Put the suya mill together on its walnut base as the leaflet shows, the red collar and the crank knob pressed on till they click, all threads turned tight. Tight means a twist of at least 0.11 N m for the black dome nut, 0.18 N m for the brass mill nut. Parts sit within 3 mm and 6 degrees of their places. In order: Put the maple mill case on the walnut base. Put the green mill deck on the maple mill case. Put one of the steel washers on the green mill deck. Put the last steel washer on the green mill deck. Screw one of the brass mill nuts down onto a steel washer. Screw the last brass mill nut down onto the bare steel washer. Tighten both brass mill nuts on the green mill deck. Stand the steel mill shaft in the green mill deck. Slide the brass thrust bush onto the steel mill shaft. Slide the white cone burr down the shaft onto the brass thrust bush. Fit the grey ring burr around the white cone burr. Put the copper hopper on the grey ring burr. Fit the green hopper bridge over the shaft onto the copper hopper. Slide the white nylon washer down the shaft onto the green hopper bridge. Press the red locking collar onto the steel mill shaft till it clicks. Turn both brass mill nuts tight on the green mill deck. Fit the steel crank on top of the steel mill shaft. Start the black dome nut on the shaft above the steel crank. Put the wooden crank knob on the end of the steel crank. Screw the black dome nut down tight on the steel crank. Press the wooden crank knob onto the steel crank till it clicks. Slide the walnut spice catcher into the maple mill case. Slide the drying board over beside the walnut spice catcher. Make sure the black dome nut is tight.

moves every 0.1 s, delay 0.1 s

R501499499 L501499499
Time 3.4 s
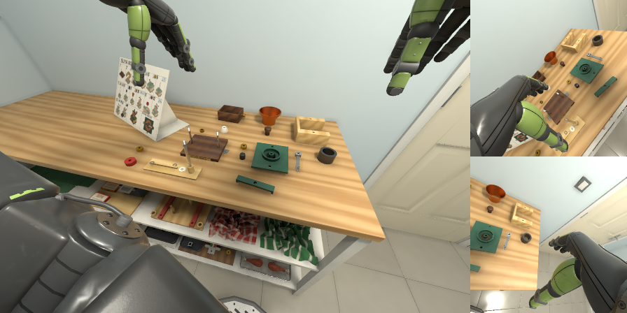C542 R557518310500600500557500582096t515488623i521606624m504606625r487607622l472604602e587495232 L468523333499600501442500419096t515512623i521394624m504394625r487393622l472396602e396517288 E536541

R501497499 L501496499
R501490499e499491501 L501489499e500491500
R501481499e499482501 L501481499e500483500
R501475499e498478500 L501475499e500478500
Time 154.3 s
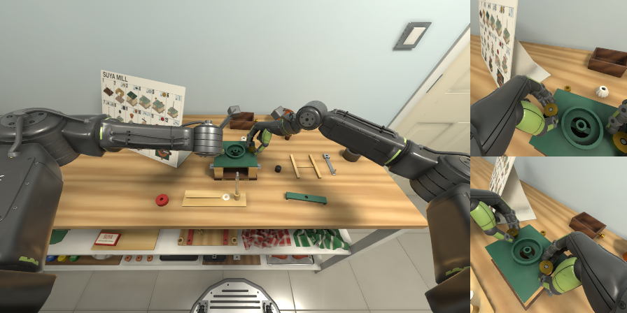C546 R516602354458588479454500589021t515528624i524563625m506564625r490540565l479539559e605566292 L485602353534588533570500429019t515470624i524436625m506435625r490460564l479461558e414548303 E500546

R500499498500501500500t502523492i498487495m500488495r500500497l501501497 L499499499500501500500t503471489i498515495m500515494r500500497
R500499498500505500500t503524492i498486495m500487495r500500497 L499498499500506500500r500500497l500500498e495496497
R500499498500510500500t504522492i498487495m500488495r500500497l500500498e503494499 L499498499500510500500t503471488m499515494r500500497l500500498
R500499498500512500500t504526490i498486495m499486494r500500497l500500498 L499499499500512499500
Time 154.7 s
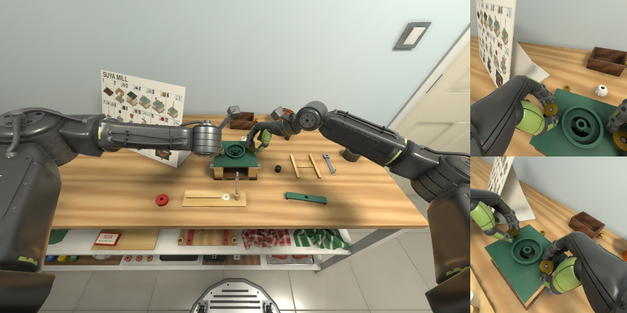C546 R516602354457588480457500590019t514529623i524563625m506564625r490540561l479540555e605566292 L485602353535588531567500426019t515470624i524437625m507435625r490460561l479461555e413547302 E500546

R500499498500513500500t504524491m499487494l500500498 L498498500500513499500t502475490i497513496m499513495r500499497l500499498
R500499498500513500500t504528489i498485494m500485493r500501497l500501498 L499498500500513500500
R501499498500512500500t504530487i497484494m500483492l500501498 L499498500500512500500t501471488i497515495m499514495
R502498498500509500500t504532486i497484494m499482492 L499498499500509500500t500472488i498514495m499512495r499499499l500499499
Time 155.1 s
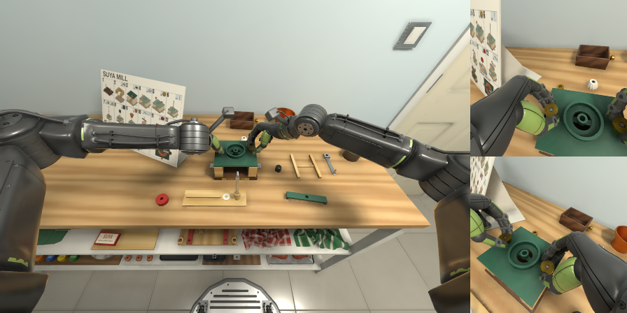C546 R515601354454588488475500597018t515530623i524562625m506564625r491540558l479540553e607564291 L485601353540588524552500415018t517470624i524437625m506436624r490459557l479460552e407547299 E500546

R502498498500506500500m499481491r499501499l500501499 L499498499500506500500t499471488
R502498499500505500500 L500499499500504500500t499467485i498516494m500513495r500499499l500499499
R502499499500505500500 L499498499500504499500t500464482i497518493m500515494r500498499
R502498498500505500500t505531486r500502499 L499498499500504499500i497517493
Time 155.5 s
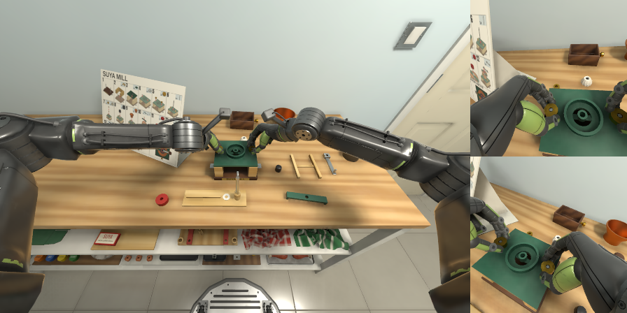C546 R515601354453588493485499599017t514530623i523561625m507565625r490541556l478541551e607564291 L485601353542588520543500410017t518470624i524438625m505437624r490458556l478459551e404548298 E500546

R502498498500505500500 L499498499500504500500t499464482
R502498499500504500500 L499498499500505500500
R502498499500504500500 L499498499500505500500
R502498499500505499500 L499498499500504500500t498464483
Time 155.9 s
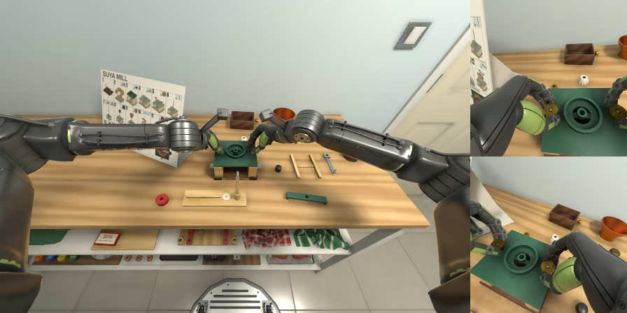C547 R515601354452588497492499600017t514531623i523561625m508565625r490543556l478542551e607565291 L485601353544588517537500407017t519470624i524438625m505437624r490457556l478458551e402548296 E500546

R502498498500505499500 L499498499500504499500e498498498
R502498498500504500500 L499498499500504499500
R502498499500504500500 L499498499500504500500t496464483m501514495
R502498498500505500500 L499498499499505500500
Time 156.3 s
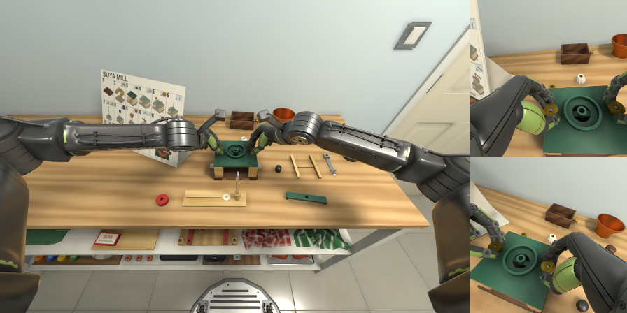C547 R515602354453588500498499600017t514531623i523561625m508565625r490543556l478542551e606565291 L485602353545588515531500405017t519470624i524438625m505438624r490457556l478458551e401548295 E500546

R502498498500505500500 L499498499499505500500
R502498499500504500500t506530487m497479490 L499498499500505500500
R502498499500504500500 L498499499500504500500
R502498498500505500500 L498499500500504499500
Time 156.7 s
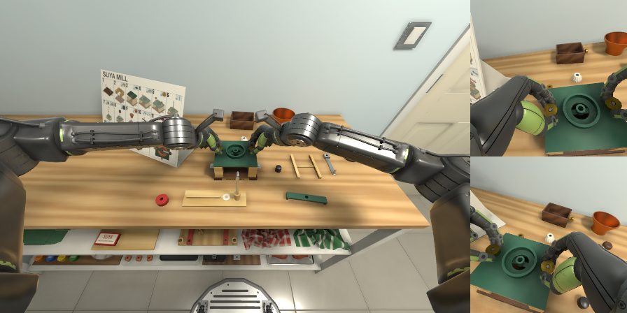C547 R515602354452588503504499600017t514531623i523561625m507565625r490543556l478542551e606565292 L486601353545588511524500403017t515469624i524438625m506435625r490457556l478458551e400547295 E500546

R502499498499506499500 L498499500500504499500t500465483m500517492
R502499498499508499500 L498499500500507500500
R502499498500511500500 L498499500500511500500
R502499497500513500500e494499505 L497499501500512500500
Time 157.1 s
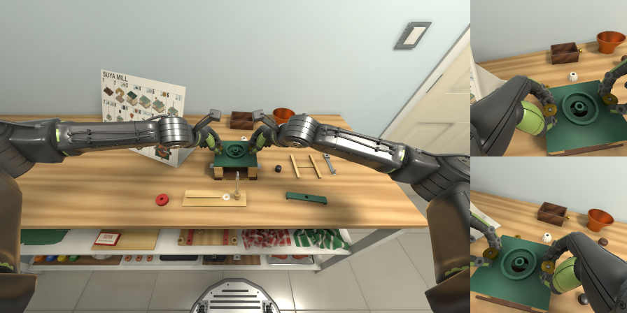C546 R515602354453588506513500599017t514531623i523561625m506565625r490543556l478542551e604566293 L486601353547588507516499401017t513469624i524438625m508434625r490457556l478458551e398548294 E500546

R502499497499514500500 L497500501500512501500
R502499497499514499500 L497500501500512501500t503466484e497494497
R502499497499513499500 L497500501500512500500
R503499497499513500500 L497500501500512500500
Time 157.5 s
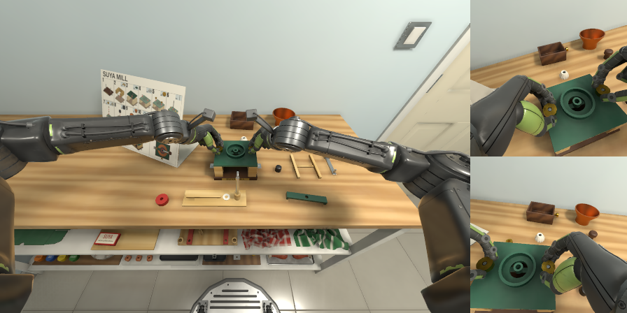C546 R515601354455588515531499595017t514531623i523561625m506566625r490543556l478542551e601566295 L486601353547588498497499400017t513468623i524438625m508434625r490457556l478458551e397546292 E500546

R503499497500514500500t508530487i498486494m499478489 L498500501500512500500
R502499497500514499500 L498500500500512500500
R502499496499514499500 L498500500500512500500
R502500496499514500500 L498500501500513500500t503466483m498519492
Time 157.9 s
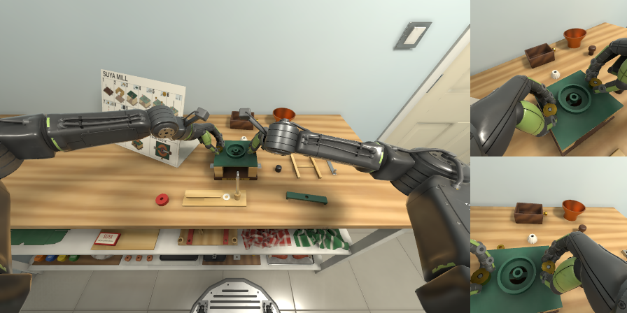C546 R515601354458588524549499587017t513531623i524560624m504566625r490543556l478542551e596567298 L486601353546588489478499402017t513468624i524438625m508434625r490457556l478458551e396546292 E500546

R502500496499513500500 L498499500500512500500
L499499500500507500500
hold
hold
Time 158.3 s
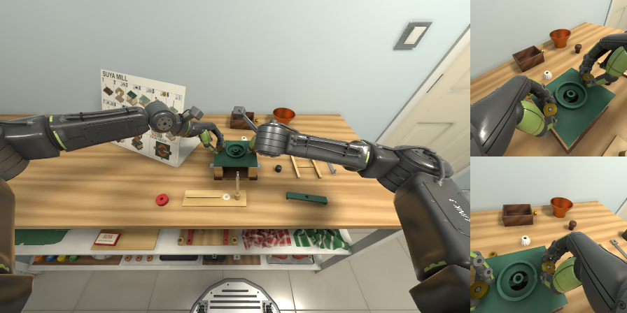C547 R515601354462588530561499579017t513531623i524560624m503566625r490543556l478542551e592568301 L486601353544588482463500407018t514469623i524438625m508435625r490457556l478458551e397548292 E500546

R501499498500500500500 L501499498
Lt503465484
hold
R501499498
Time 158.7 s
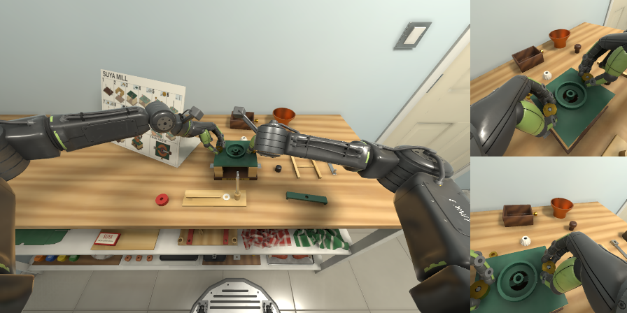C546 R515601354462587531561498579016t513531623i524559624m503566625r490543556l478542551e592568301 L486601353544588482463500407017t514468623i524438625m508434625r490457556l478458551e396548292 E500546

R501499499500500500500
Lt504466483
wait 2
R500499499500500500500
hold
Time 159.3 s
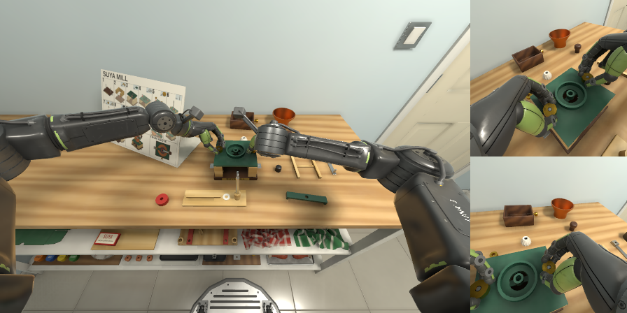C546 R515601355462587531560498580016t513531623i524559624m503566625r490543556l478542551e592568301 L486601354544588482463499407017t514468623i524438625m508434625r490457556l478458551e397548292 E500546

Rt510530487m502477488 Lt505466483m497519492
hold
hold
Rt509531486i498491497m507479489
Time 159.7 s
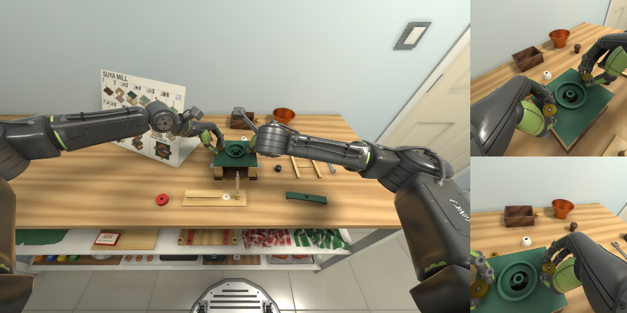C546 R515601355462587531560498580015t515531623i524557623m498563624r490543556l478542551e592568301 L486601354544588482463500407017t514468623i524438625m506434625r490457556l478458551e396548292 E500546

Rt507534485i497489496m506478489
hold
Rt505530488i498493498m497479491 Lt506470487i497514494m499517493
Rt503514496i500497499m494491497 Lt502487496i499506498m500507498
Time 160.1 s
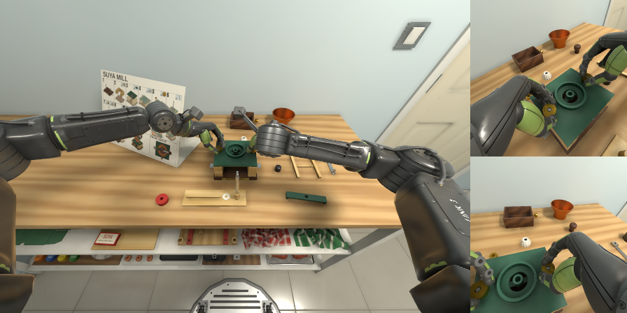C546 R515600355462587531560497580014t515530623i522554622m512564624r490543556l478542551e592568301 L486601354544588482463500407017t514468623i524438625m506434625r490457556l478458551e396548293 E500546

Rt501500500i501501500m496501500 Lt500501500i500499500m500499500
Rt502498500i501504500m499503500 Lt500502500i500497500m500497500
Rt502496500i501506501m500504500 Lt500504500i500496500m500495500
R500501499t501490500i501517503m500510500r500498504l500499501 Lt501511500i500490500m500490500r500502504l500501503
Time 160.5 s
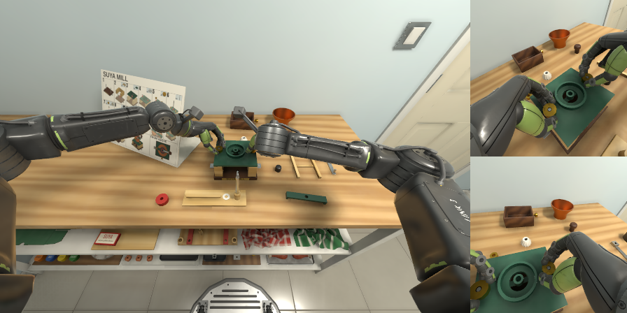C546 R515601355462587531560498580018t515528624i523555622m507568625r490543556l478542551e592568301 L486601354544588482463500407022t514471623i524435625m506432625r490457556l478458551e396548293 E500546

Ri501522503m500510500l501498505 Li500490500m500489501
Rt500493501i500519502m500504500r500498507l500499504 Lt501506501i500494500m500490501r500502507l501502506
R500499499t500496501i500506501m500499500l500499503 Lm500492501l500501504
Ri500499500r500500503l500500502 Lm500494501r500500504l500500503
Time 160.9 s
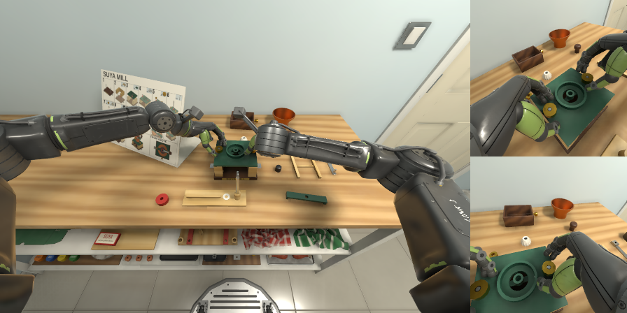C546 R515601355462587531560498580043t515519624i524577625m507576625r490541562l478540555e592568301 L486601354544588482463499407042t515481624i524425625m506423624r490459562l478460556e396548293 E500546

Rr500500502 Lr500500502l500500502
Ri500498500r500500502l500500502 Lr500500502
Rt500501500r500500502 Lm500497502
Rl500500502 Ll501500501
Rt501501500 Lm500498502
Rt501501500l501500501
Rt501502500 Lm500498501
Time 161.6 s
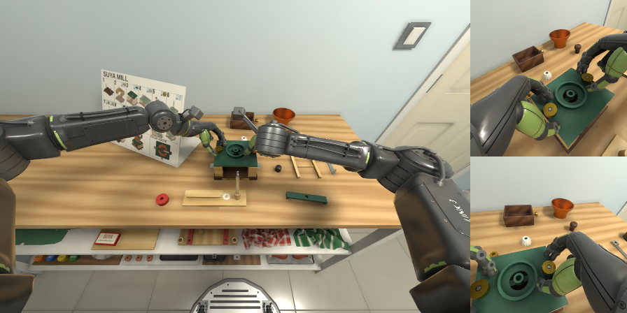C546 R515601355462587531560498580042t514518624i524574625m507575625r490541566l478540559e592568301 L486601354544588482463500407042t515481624i524425625m506422626r490459566l479460559e396548293 E500546

R501499499499501500500
R501499499498503500500 Lm500498501
R501499500498503500500
Lm500499501
hold
